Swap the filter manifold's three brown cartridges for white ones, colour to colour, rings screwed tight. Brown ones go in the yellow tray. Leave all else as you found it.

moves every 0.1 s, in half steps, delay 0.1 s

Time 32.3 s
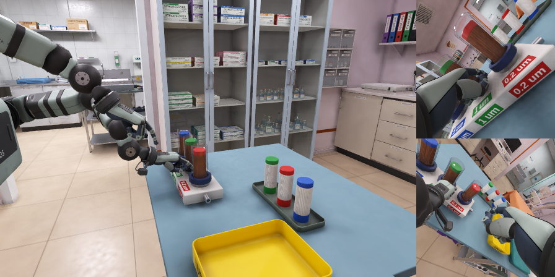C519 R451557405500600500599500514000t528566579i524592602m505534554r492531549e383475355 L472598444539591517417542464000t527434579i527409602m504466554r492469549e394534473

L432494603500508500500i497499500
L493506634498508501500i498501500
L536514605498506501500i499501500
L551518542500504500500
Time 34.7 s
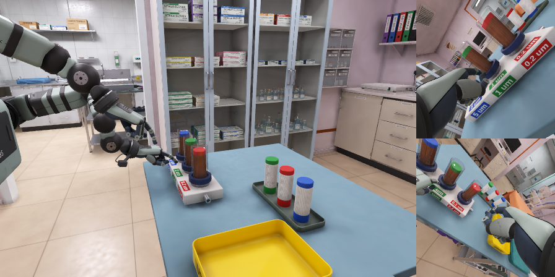C519 R451557404500600500599500514000t528566579i524592602m505534554r492531549e383475355 L458596454539591516416542466000t527434579i524408602m504466554r492469549e390532486

L522502556500502500500
L548508601500506500500
L557514583500506500500
L550518525
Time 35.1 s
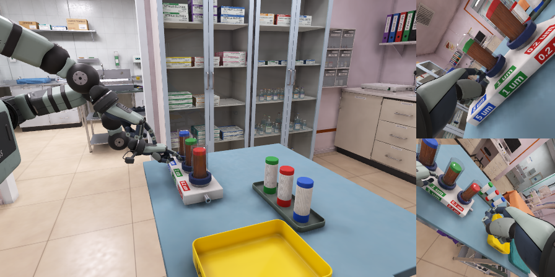C519 R451557404500600500599500514000t528566579i524592602m505534554r492531549e383476355 L465598467539591515415542468000t527434579i524408602m504466554r492469549e385531496

L511512481
L470502459500498500500
L459496437499494498500
L476496421499494498500i502501501
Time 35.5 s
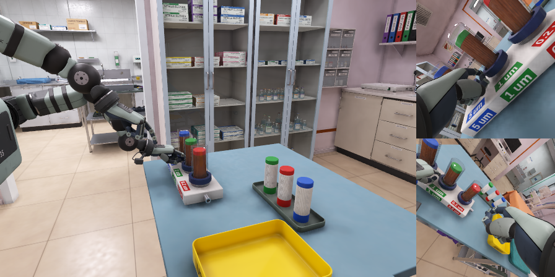C519 R451557405500600500599500514000t528566579i524592602m505534554r492531549e383475355 L465600463539591515415542468000t527434579i520408602m504466554r492469549e388533491

L511498415500496500500i506500500
L546502425501496502500i509497499
L569502458501496502500i508496499
L566500491500496500500e513516463
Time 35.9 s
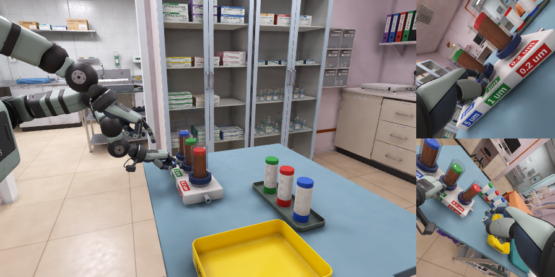C519 R450557404500600500599500514000t528566579i524592602m505534554r492531549e383476355 L468600447539591516417542464000t527434579i524416604m504466554r492469549e394536475

L526488490i502493498
L476476478i502492497
L426476508500504500500i499494498
L402486560500508500500i497499500
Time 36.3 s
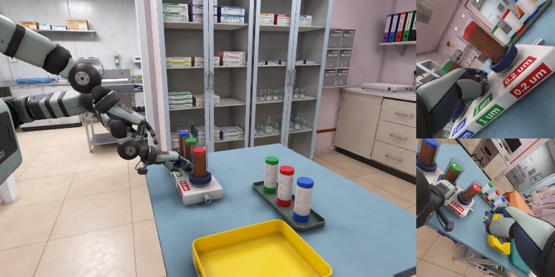C519 R451557405500600500599500514000t528566579i524592602m505534554r492531549e383475355 L471597444539591517417542463000t527434579i528407601m504466554r492469549e394536476

L442498612500508500500e453458615
L504508635500508500500i498502501
L543516595
L550520530500504500500
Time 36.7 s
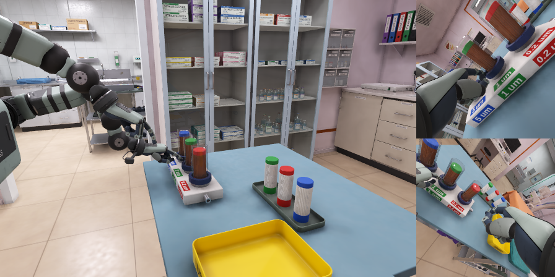C519 R450557405500600500599500514000t528566579i524592602m505534554r492531549e383475355 L464597467540590515415543468000t527434579i525407602m504466554r492469549e385530495

L516514482
L473502462500498500500
L459496446500494500500
L469496430500494500500i502499499
